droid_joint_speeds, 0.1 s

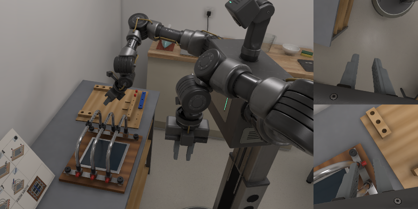R joints 97 40 -121 114 -75 -37 21, 545 -376 220, 44 -32 -84, -59 -81 0, 26. L joints 147 46 -115 139 -73 39 77, 352 287 487, 0 0 -100, -97 24 0, 24. Torso joints 922. Base. Camera 561 814 1054, -19 -79 -58, -98 18 7

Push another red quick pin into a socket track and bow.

[-0.02, 0.03, 0.00, -0.05, 0.06, 0.00, -0.09, 0.77, -0.03, -0.05, 0.00, -0.04, 0.01, -0.01, 0.01, 0.78, 0.000, 0.000, 0.000, 0.00]
